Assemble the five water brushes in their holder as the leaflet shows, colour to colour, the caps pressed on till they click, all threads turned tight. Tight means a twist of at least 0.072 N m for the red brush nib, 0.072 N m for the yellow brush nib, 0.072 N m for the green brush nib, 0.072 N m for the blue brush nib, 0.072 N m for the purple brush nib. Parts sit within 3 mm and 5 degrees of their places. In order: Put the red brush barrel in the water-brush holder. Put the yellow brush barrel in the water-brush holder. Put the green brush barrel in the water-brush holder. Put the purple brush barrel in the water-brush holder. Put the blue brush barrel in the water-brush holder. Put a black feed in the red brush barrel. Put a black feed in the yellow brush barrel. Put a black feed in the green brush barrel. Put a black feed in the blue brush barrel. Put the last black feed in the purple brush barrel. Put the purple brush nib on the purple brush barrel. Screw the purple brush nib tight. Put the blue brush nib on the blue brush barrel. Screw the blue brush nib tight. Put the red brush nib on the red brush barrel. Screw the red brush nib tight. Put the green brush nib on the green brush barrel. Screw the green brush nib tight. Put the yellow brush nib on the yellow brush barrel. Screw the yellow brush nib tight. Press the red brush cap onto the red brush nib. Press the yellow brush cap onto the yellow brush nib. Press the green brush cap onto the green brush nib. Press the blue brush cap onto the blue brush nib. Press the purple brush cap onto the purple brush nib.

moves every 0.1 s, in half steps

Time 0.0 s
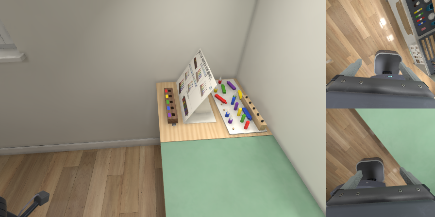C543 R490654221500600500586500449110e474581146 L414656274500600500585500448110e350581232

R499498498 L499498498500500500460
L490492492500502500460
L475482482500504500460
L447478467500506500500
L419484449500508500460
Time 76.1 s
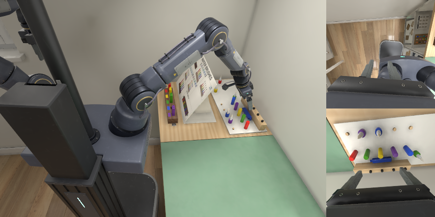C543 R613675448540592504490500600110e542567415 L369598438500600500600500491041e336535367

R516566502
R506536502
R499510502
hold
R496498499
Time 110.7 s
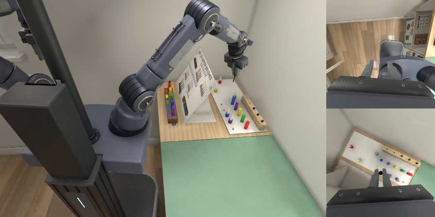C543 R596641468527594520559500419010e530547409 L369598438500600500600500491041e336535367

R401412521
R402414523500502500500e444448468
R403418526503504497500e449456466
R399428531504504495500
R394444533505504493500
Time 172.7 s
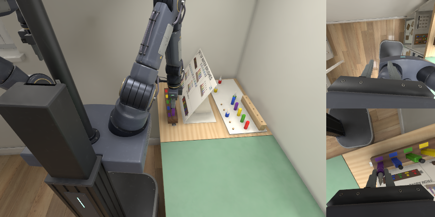C543 R511674444500600500514500599021e505539427 L369598438500600500600500491041e336535367

hold
hold
R501502498500534500490
R501502498500568500500
R501502498500594500500e474502518
R500502500500608500500
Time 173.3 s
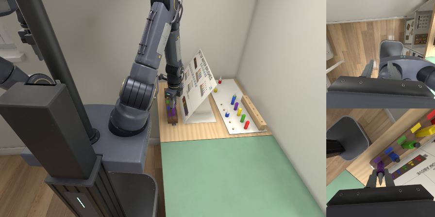C543 R511674444499600500560500580021e502539428 L369598438500600500600500491041e336535367

R500502500501616498500
R500502500501616498500
R501502498500614500500
R501502498500616500500
R501502498500618500500
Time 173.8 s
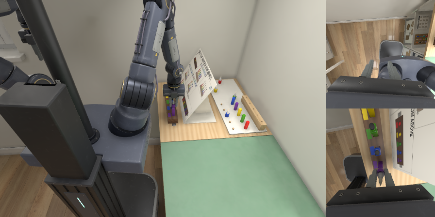C543 R511674444500600500599500489021e495540433 L369598438500600500600500491041e336535367

R501502498500618500500
R501502498498616499500e460510528
R501502498498618499500
R501502498500614500500e454516532
R501502498500616500500
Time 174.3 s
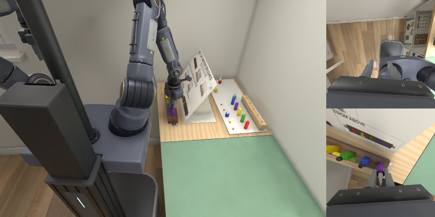C543 R511674444500600500541501409021e486542439 L369598438500600500600500491041e336535367

R501502498498616499500
R501502498498614499500
R501502496500618500500
R501502496500616500500
R501502496498618499500
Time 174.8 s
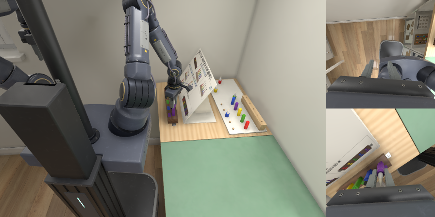C543 R511674444499600500442500418021e475547445 L369598438500600500600500491041e336535367

R499502497498616499500e450532526
R499502497498614499500
R499502497500616500500
R501502498500616500500e467528520
R501502498500618500500
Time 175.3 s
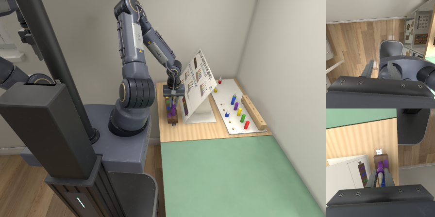C543 R511675444500600500400500508021e464554450 L369598438500600500600500491041e336535367

R501502498500616500500
R499502497500614500500e472526513
R499502497500602500500
R499502497500586500500
R499502497500572500500
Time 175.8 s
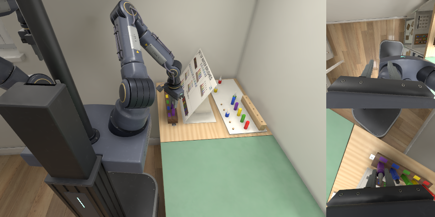C543 R511675443500600500443500582022e459559453 L369598438500600500600500491041e336535367

R501502498500556500500
R500502500500542500500e489514507
R503502499498532499500
R503502499500520500500
hold
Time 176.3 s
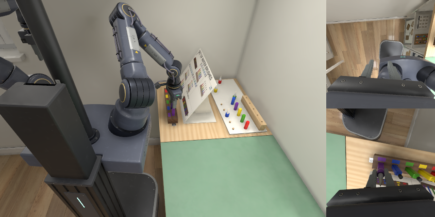C543 R510675444499600500467500594021e457561454 L369598438500600500600500491041e336535367

hold
R501502498501502498513
hold
hold
hold
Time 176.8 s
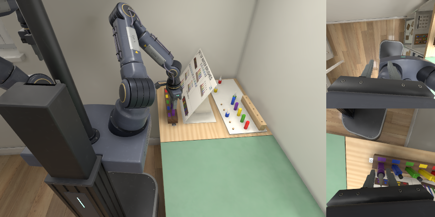C543 R510675443500600500468500595034e457561454 L369599438500600500600500491041e336535367

hold
hold
R500494500
R501480498
R501462498
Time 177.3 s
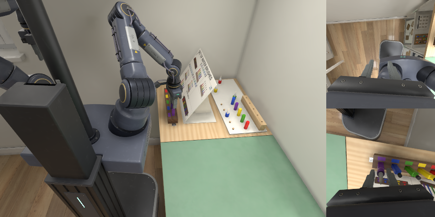C543 R510672444500600500468500595034e456560453 L369598438500600500600500491041e336535367

R501452498
R501448498
R501446498
R503444497500498500504
R516434497500486500500e483474470
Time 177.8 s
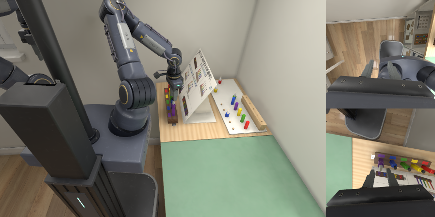C543 R511660443500600500468500595034e450552445 L369598438500600500600500491041e336535367

R532424495500470500500
R552420492501448498500
R568422489501432496500
R577430488503424497500
R579438489503424497500
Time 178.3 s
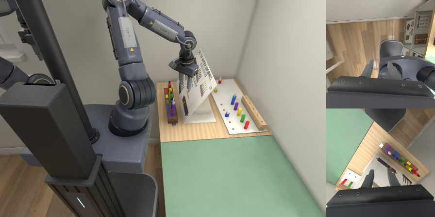C543 R525640442501600502427500569038e458540435 L369598438500600500600500491041e336535367

R576448492503424497500
R575456494503422497500
R572464497503424499500
R571470499504424500500
R568478502504424500500
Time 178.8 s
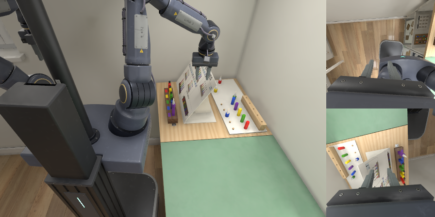C543 R544629441500600506400499505038e479530422 L369598438500600500600500491041e336535367

R567482504504426500500
R566488505504426500500
R564492507506424502500
R564498507506422502500
R561504508504424501500
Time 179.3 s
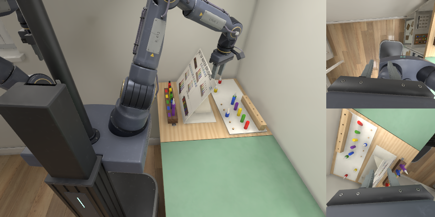C543 R564626443493599508425500433038e499532417 L369598437500600500600500491041e336535367

R561512508502424501500
R557520506502426501500
R554530505502424501500
R550538504501424498500
R546548502499422497500e545548529
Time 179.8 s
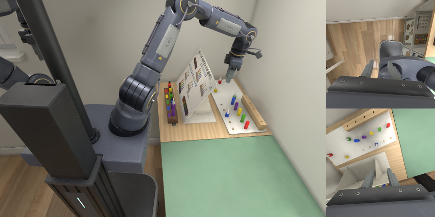C543 R578634445489599501486500401038e515543424 L369598438500600500600500491041e336535367

R542558503500424496500e540546525
R535570502502426494500e535542520
R532582501503424493500
R526594503503426491500
R522608504506426489500
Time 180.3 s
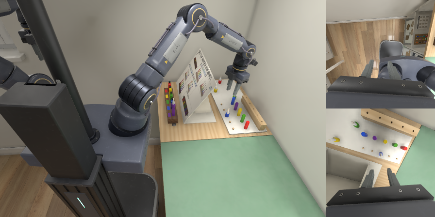C543 R587656446495600497552500415038e525555429 L369598438500600500600500491041e336535367

R518612503507438492500
R515608501505450493500
R508588501504468495500
R502562501503484497500
R501530498
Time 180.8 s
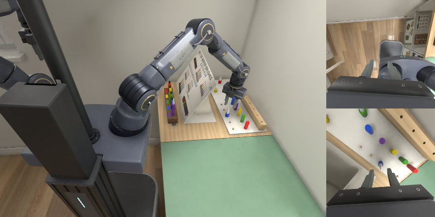C543 R590678447499600500577500436038e534568431 L369598438500600500600500491041e336535367

hold
hold
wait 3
R496496499
hold
hold
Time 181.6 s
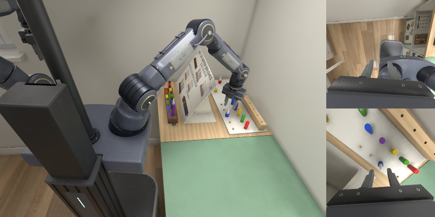C543 R590680447500600500577500436038e534568431 L369598438500600500600500491041e336535367

R498498499
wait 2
R498514499
R498530499
R499540497
R499542497
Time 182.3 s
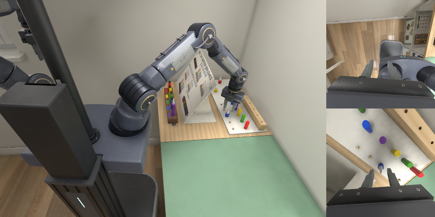C543 R590686447500600500577500436038e536572432 L369598438500600500600500491041e336535367

R499544497
R498542499
R498536499
R499530497501500498477
R499518497
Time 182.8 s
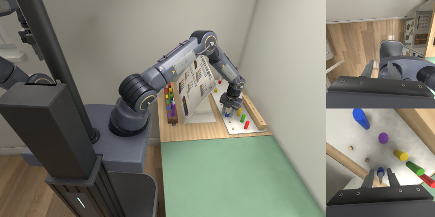C543 R590697447500600500577500436038e538580433 L369598438500600500600500491041e336535367

R498506499
hold
hold
hold
hold
hold
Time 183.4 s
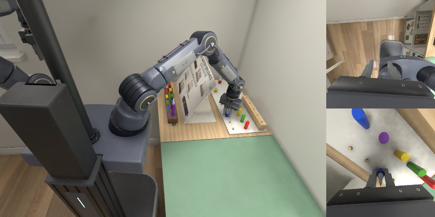C543 R590697447500600500577500436021e539581433 L369598438500600500600500491041e336535367

R498476499499496502490
R497452501497490501500e486472503
R495420509495472502500e476452502
R488402515492450504500e471442498
R487386519490434505500
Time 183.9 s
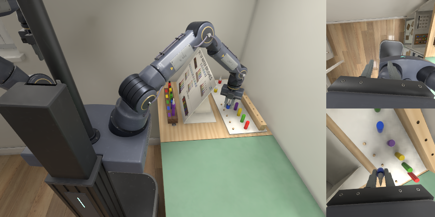C543 R589683449499600497588499453021e534571433 L369598438500600500600500491041e336535367

R486380520488426504500
R487380523486422503500
R483382523487422501500
R476386523489422500500
R469388525490422498500
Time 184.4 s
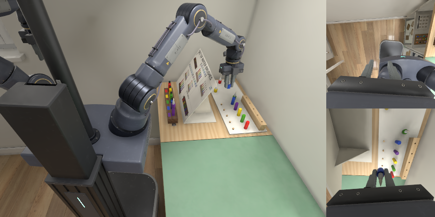C543 R584649456505599486596500529021e524554429 L369598438500600500600500491041e336535367

R459392525493422497500
R443398526496422499500
R421410524499426502500
R402432521504432506500
R383460516507432509500
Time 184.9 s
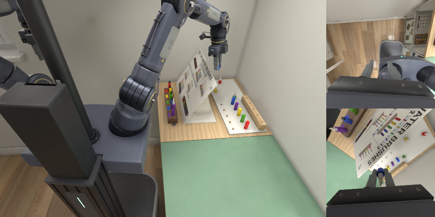C543 R567627462513599490560500580021e512537415 L369598438500600500600500491041e336535367

R375492509507434511500
R375522503504430512500
R384546497502426511500
R394564493501424509500
R402574489499424508500
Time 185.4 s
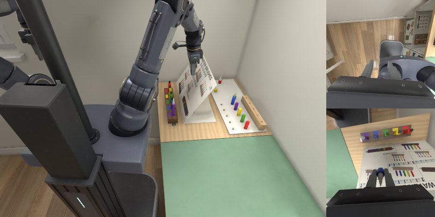C543 R534636462506600500491500600021e507531404 L369598438500600500600500491041e336535367

R407586487499422508500e499506525
R411594486500420506500
R418594485499426504500
R426590485499434504500
R445578488499448504500
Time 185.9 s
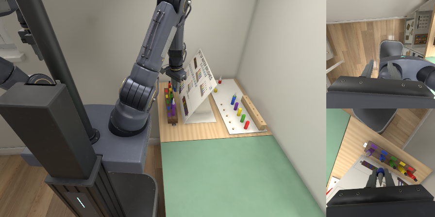C543 R514658459501600501435500576021e508535415 L369598438500600500600500491041e336535367

R465558491499466504500
R484532496
R496508499500496500500
R501498498
hold
